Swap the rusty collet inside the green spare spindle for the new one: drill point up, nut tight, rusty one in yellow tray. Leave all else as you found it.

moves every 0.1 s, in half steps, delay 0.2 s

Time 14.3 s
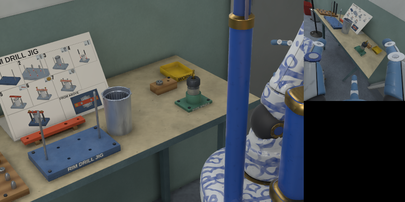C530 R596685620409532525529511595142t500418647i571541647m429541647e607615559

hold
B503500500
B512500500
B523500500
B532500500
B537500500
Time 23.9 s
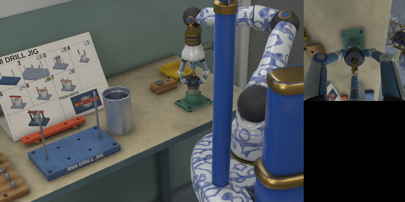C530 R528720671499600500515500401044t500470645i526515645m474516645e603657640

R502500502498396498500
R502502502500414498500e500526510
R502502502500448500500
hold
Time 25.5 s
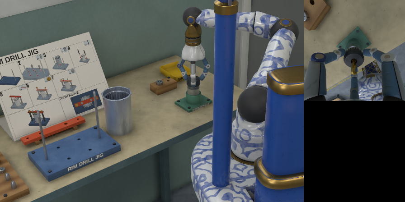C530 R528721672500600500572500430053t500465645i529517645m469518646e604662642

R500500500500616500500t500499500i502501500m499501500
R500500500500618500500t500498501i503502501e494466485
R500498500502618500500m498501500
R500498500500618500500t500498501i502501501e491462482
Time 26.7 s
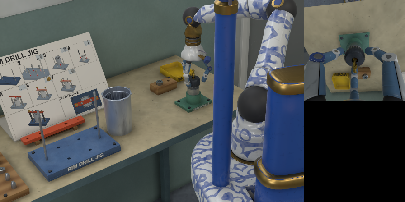C530 R528720672500600500402500521060t500462646i533519647m467519647e595637630

R500498500502616500500
R500498500502618500500e470466475
R500498500500618500500
R500500500500616500500e469474479
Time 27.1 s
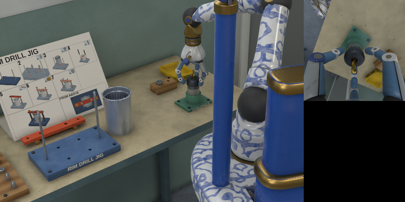C530 R528720672500600500454500589060t500462646i533519647m467519647e588629624

R500500500502616500500
R500500498502616500500
R500498498500618500500e469480479
R500498500500618500500
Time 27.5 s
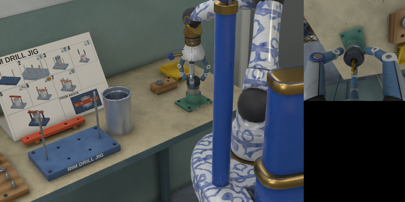C530 R528721672500600500539500592060t500462646i533519647m467519647e580623619

R500500500500616500500
R498498500502616500500e472486483
R500498500502616498500
R502500500500614500500t500502500i497498500m503498500
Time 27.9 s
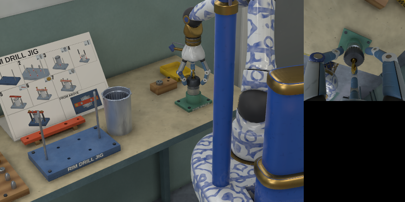C530 R528721672500600500596500528060t500462646i533519647m467519647e574620615

R498500500500606500500t500505500i495497500m505497500
R500498500500590500500e483494493
R500498500500552500500t500505500i495497500m505497500
R502500500500518500500t500505500i495497500m505497500
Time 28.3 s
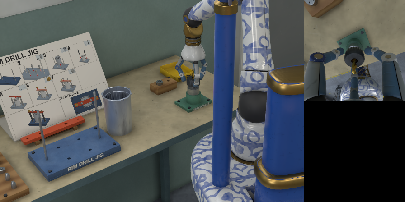C530 R528721672500600500586500449054t500465646i530518647m470517647e569618613

Ri495497500m501500500
Rt500500501i499499499m502499499
R500500500500492500500t500506498i491495496m510494496
R500500500500462500500t500513495i483490492m519489492
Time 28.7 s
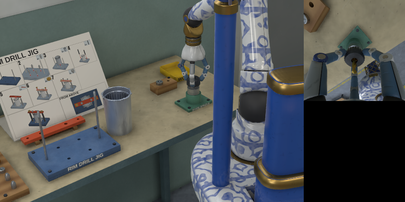C530 R528720672500600500577500437048t500469647i527516647m472517647e569618613

R500500500500428500500t500518493i477487490m524486489
R500500500500404500500i478487490m524487489e522508512
R500498500500388500500
R500498500500384500500
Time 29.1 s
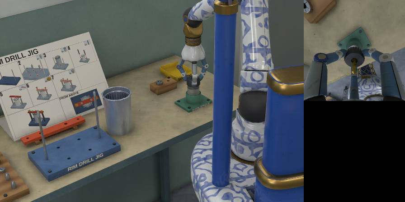C530 R528721672500600500595500469045t500470646i526515646m473515646e571619614

R500500498500382500500e532512515
R500500498500382500500
R502498498500382500500e536518518
R502500498498382500500
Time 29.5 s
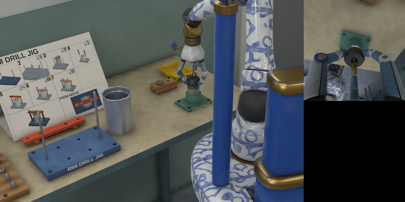C530 R528720671500600500585500553044t500470646i526515646m473515646e577621617

R502500500498384502500
R502500500498382502500e537526522
R502500500500382500500i479487490m523489490
R502500500500382500500e538532525
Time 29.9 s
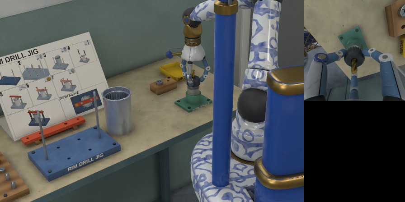C530 R528720671500600500514500599044t500470646i526515646m473515646e585626622

R502500500498382500500
R504500503498384500500e534538528
R502500502500384500500
R502500502500382500500e530542527
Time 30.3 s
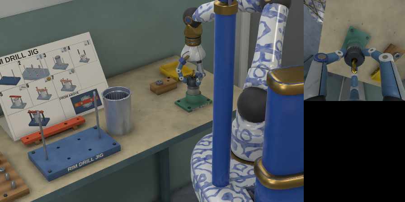C530 R528720671500600500432500574044t500470646i527514646m474515646e592633627

R502500502498382500500
R502500502498382500500
R502500502500382500500e520542524
R502500502500382500500
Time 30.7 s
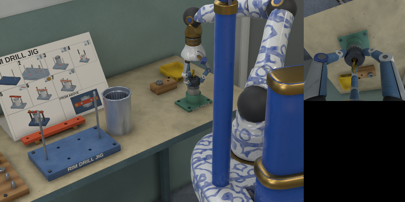C530 R528720672499600500400499494044t500470646i527515646m475516646e598642632

R502500502498382500500e514544523
R500498502500382498500
R500498502500382498500i477487490m522486490e509540520
R500500500500382500500
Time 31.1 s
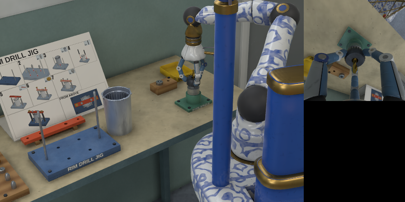C530 R528720672499600500441499419044t500471646i527515646m474516646e602651637

R500500502498384500500
R500498502500382500500e501536516
R500500502500384500500
R500500500500394500500e502532512
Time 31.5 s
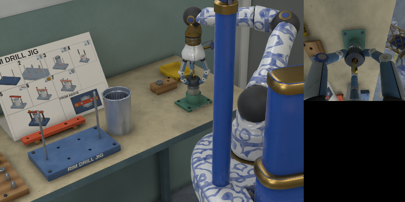C530 R528720672500600500524500403044t500471646i526516646m473516647e603659641

R500500500500410498500
R500500500500446498500i480486490m524489489
R500500500500482500500
hold
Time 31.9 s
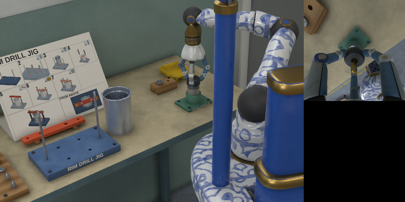C530 R528720672500600500582500443044t500470646i525516646m472515647e604664642

hold
Rt500512495i485490493m519492493
Rt500504498i495496498m507497498
Rt500499500i501500500m499500500
R500500500500508500500t500499500i501501500m499501500
R500500500500538500500t500499500i501501500m499501500e498492498
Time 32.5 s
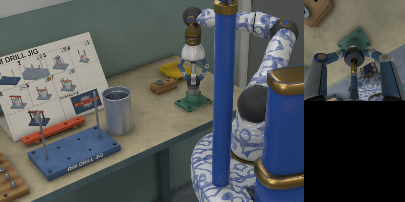C530 R528720672500600500584500446047t500469646i526516646m471515647e604664642

R500500500500572498500t500498500i502501500m499501500
R500500500500598498500t500495500i505503500m496502500e495472491
R498498500502612500500t500493500i506503500m495502500
R500500500502618500500t500495500m497502499e496466485
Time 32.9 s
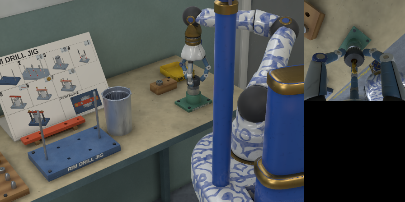C530 R528720672500600500550500413052t500466646i528517647m469517647e603660641

R500500498500618500500
R500498498500616500500i501500500e492466485
R500498500500618500500
R500500500502618500500e489462482
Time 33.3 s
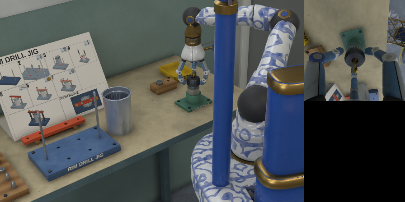C530 R528720672500600500466500406061t500461646i533520647m466519646e602653638

R500500500502616500500
R502498500500618500500e485460479
R500498500500618500500
R500500500500618500500e479460478
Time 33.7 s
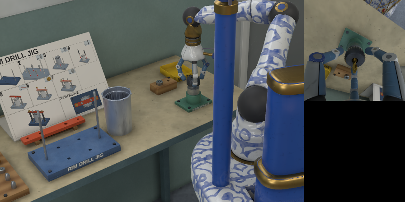C530 R528720672500600500406500467061t500461646i533519647m466519646e599644634

R500500500500618500500
R500498500502618500500e476462476
R500498500502618500500
R500498500500618500500
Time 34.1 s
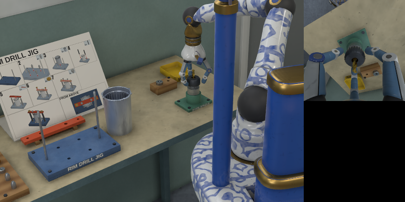C530 R528720672500600500414500552061t500461646i533519647m466519646e594635629

R500498500500618500500e469468477
R500500500502616500500
R500500498502616500500
R500498498500616500500e467474476
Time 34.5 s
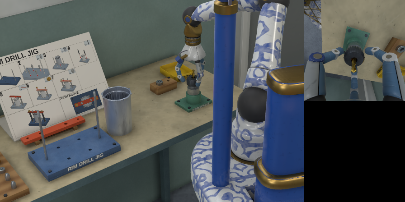C530 R528720672500600500486500599061t500461646i533519647m466519646e587627623

R500498500500618500500
R500500502502618500500e469480481
R498498500502618500500
R500498498500618500500
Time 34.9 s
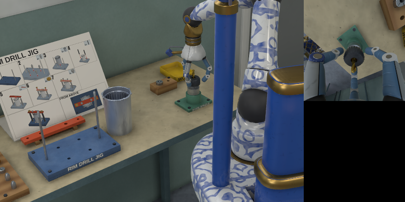C530 R528720672500600500567500574061t500461646i533519647m466519646e579622618

R500498500500618500500e470486483
R500500500500616500500
R502500500500614500500t500502500i498498500m502499500
R500498500500604498500t500504500i496497500m504498500e478492488
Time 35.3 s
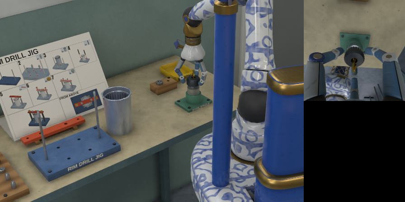C530 R528720672500600500600500495061t500461646i533519647m466519646e573619615

R500500500500588498500
R500500500500552500500t500504500i495498500m504498500
R498498500500518500500t500504500i495498500m503498500
Rt500504500i495498500m503498500
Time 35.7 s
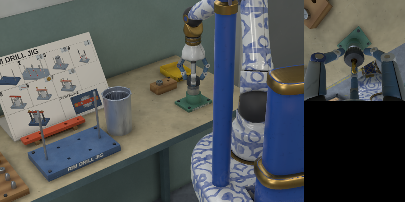C530 R528720672500600500578500438053t500465646i529517647m470518646e569618613

R500500500t500504501i496497500m503498501
R500500500500492500500t500504501i500500499m499500501
R500500500500462500500t500503499i494497498m505497499
R500502500500428500500t500510496i486491494m514493495e517504509
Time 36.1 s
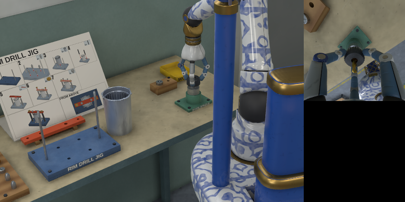C530 R528720672500600500579500438048t500469647i527516647m471516647e569618613

R500500500500404500500t500516493i478486490m522488490
R500500500500388500500t500517493i478486490m522489490e528510513
R500500500500382502500
R500498500500382502500t500516494
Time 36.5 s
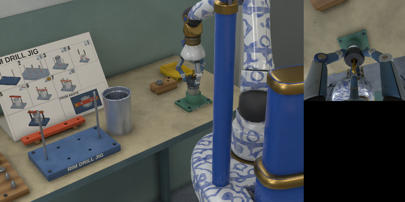C530 R528720672501600500600499500044t500470646i525515646m472515646e573619615

R500498500500384500500e532514517
R500498500500382500500m522490491
R502500500498382500500e537522522
R502500500498382500500
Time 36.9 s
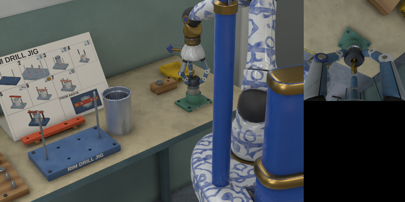C530 R528720672500600501564499577044t500470646i525515646m472515646e579622618

R502498500498382500500e537526522
R502500500498382500500
R502500500498382500500e538532527
R502498500498384500500
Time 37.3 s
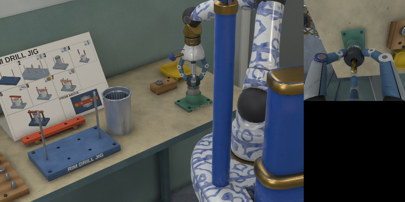C530 R528720671500600500480500598044t500470646i525514646m473515646e587628623

R502500500498384500500e534538526
R502500500498382500500
R502498502498382500500
R502498502500382500500e526542525
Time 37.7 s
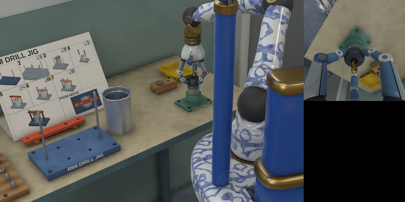C530 R528720671500600500412500548044t500470646i526515646m473515646e594635629

R502500502500382500500
R502500502498382500500
R502500502498382500500e516544525
R502500502500382500500
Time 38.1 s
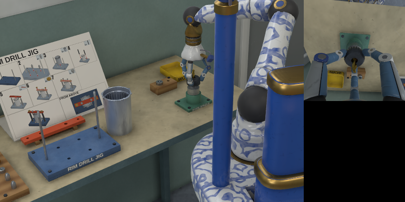C530 R528720671499600500407499462044t500470646i526515646m474516646e599644633

R500498502500382500500e511542522
R500498502500382498500
R500500502500382500500e507538517
R500498502500382500500
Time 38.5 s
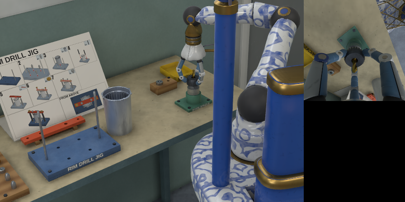C530 R528720672500600499470499405044t500471646i526516646m473516646e602653638

R500498502500382500500e503538517
R500498502500384500500
R500498502500394500500
R500498500500410500500e500524510
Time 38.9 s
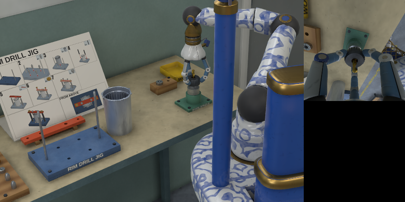C530 R528720672500600500554500416044t500471646i525516646m472516646e603661641

R500498500500448500500i480486490m523490490
R500500500500482500500
hold
hold
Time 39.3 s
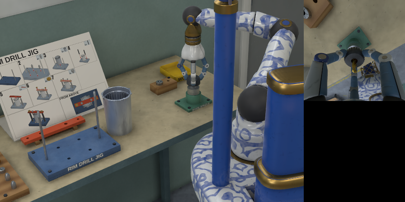C530 R528720672500600500584500446044t500471646i525516646m472516646e604665643

Rt500512495i485489493m518492493
Rt500504498i495496498m506497498
Rt500499500i501500500m499500500
R500498502500508500500t500499500i501501500m499501500
R500500500500538500500t500499500i502501500m499501500
R500500498500572500500t500498500i502501500m499501500e497480493
R500500498500598500500t500494500i506503500m496502500
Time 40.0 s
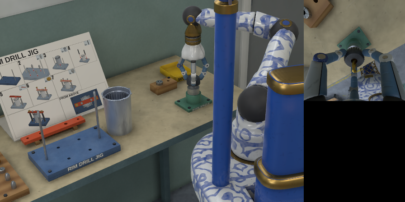C530 R528719672500600500581500441049t500469646i526516647m470517647e604663642

R498500500502612500500t500493500i506503500m495502500e496470487
R500500498500616500500t500495500m497502500
R500498498500618500500m499500500e494464485
R500498500500618500500m501500500
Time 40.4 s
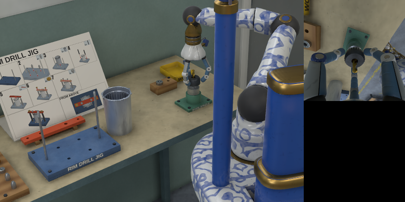C530 R528720672500600500520500402060t500462646i532519647m466519647e603657640

R500500500500618500500e490462484
R500500500500618500500
R500500500502618500500e487462480
R500498500502618498500
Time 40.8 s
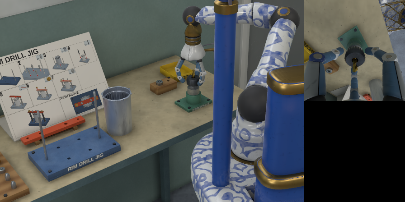C530 R528720672500600500437500422061t500462646i533520647m466519647e601648636

R500498500500618500500e481460479
R500498500500618500500
R500500500500616500500e479462478
R500500498500618500500
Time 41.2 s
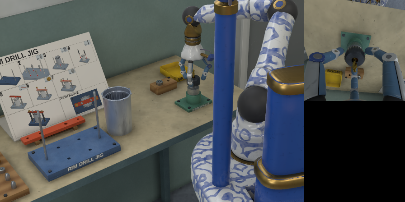C530 R528720672500600500400500499061t500462646i533520647m467519647e596639631

R500500498502618500500e476464476
R500498500502616500500
R500498500500618500500
R500498500500616500500e468468474
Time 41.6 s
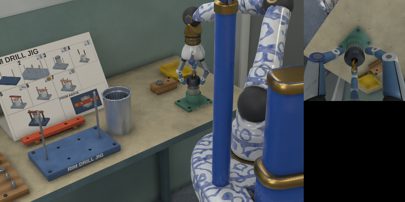C530 R528720671500600500436500577061t500462646i533520647m467519647e591631626

R500498500502616500500
R502500500502616500500e467474476
R500500500500618500500
R500500500500618500500e469480481
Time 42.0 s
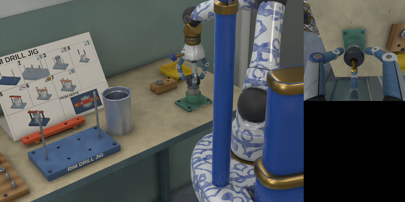C530 R528720672500600500518500598061t500462646i533520647m467519647e583625621

R500498500502618500500
R500498500502618500500
R500498500500618500500e470486483
R500498500500616500500
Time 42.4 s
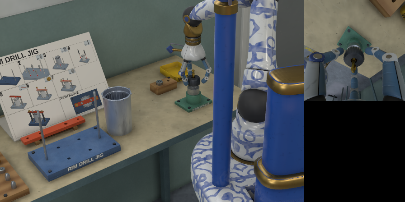C530 R528720672500600500588500548061t500462646i533520647m467519647e576620616

R500500500500614498500t500502500i498498500m503498500
R500498500500606498500t500504500i496497500m504497500e480492488
R500500500500588500500t500504500m505497500
R502500500500552500500t500504500i495498500m505497500
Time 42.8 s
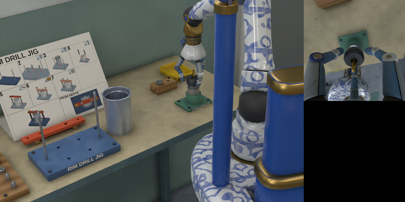C530 R528720672500600500594500465059t500462646i533519647m468519647e570618613

Rt500504500i495498500m505498500
Rt500504500i495498500m501500500
Rt500504501i496497500
R500500500500494500500t500501500i498499499m502498499
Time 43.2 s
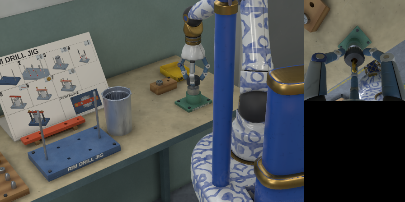C530 R528720672500600499578500437049t500467646i528516647m472517647e569618613

R500500500500464500500t500506498i491494496m512493496
R500500500500428500500t500513495i483489492m520488492
R498500500500402500500t500517493i478486489m525487489e524508512
R498498502500388500500i479487490
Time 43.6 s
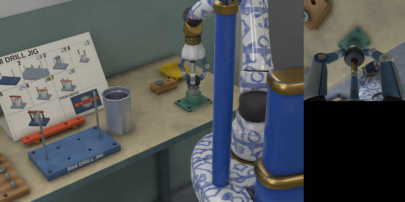C530 R528720672500600500588500452046t500469646i526516646m472515647e570618613

R500498502500384502500
R500498502500382502500e532512515
R500498500500382500500
R498498500500382500500m524489490e533518520
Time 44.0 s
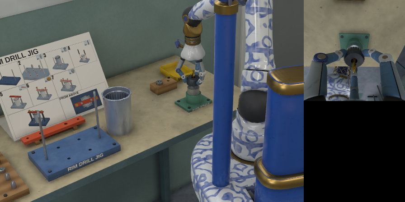C530 R528720672500600500595500533044t500470646i525515646m473515646e576621617

R498498500500382500500
R500498500498382502500e537524522
R500498500498382502500
R500498500498384502500e536530524
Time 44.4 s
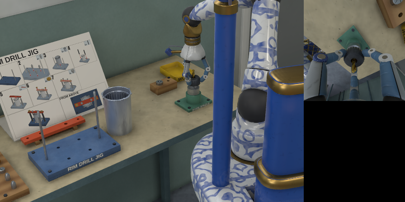C530 R528720672500600501535499594044t500469646i525515646m473515646e583625621

R500498500500382500500
R500498500500382500500e536536526
R500500498498382500500
R500500498498384500500
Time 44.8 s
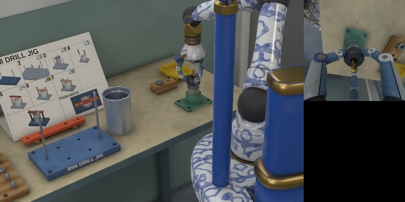C530 R528720672500600501450499586044t500469646i526514646m474515646e591631626

R500498498498384500500e528540525
R502498500498382500500
R502498500498382500500e524544526
R502498500500382500500
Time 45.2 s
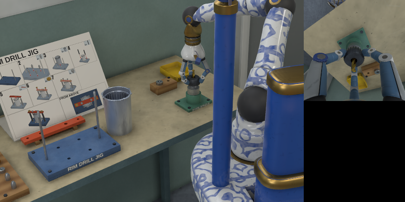C530 R528720671500600500401500517044t500469646i526514646m474515646e597640631

R502500500498382500500e516542523
R502498500498382500500
R502498502500382500500e511542520
R502498502500382500500
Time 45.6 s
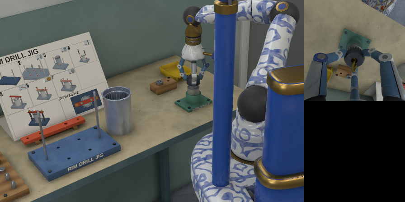C530 R528719671499600500425499434044t500470646i526515646m474516646e601649636

R500496502500382498500e505538519
R500496502500382498500
R500494502500382500500e504534515
R500492502500384500500
